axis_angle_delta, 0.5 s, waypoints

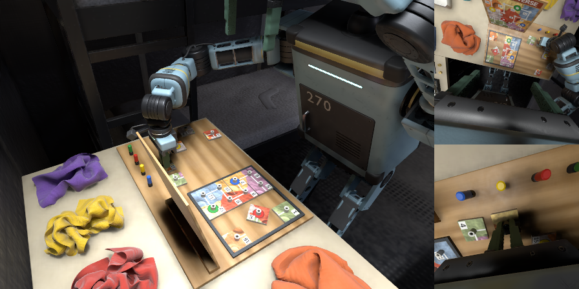R 553 -253 36, 0 0 -100, -1 -100 0, 13. L 432 -19 479, 0 0 -100, 0 -100 0, 110. Base. Camera 786 416 637, -43 -67 -61, -84 54 1

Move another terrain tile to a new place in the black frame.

right position: -0.4 2.9 2.9; gripper: 0.7
left position: 0.0 0.0 0.0
base: 0.0 0.0 0.0
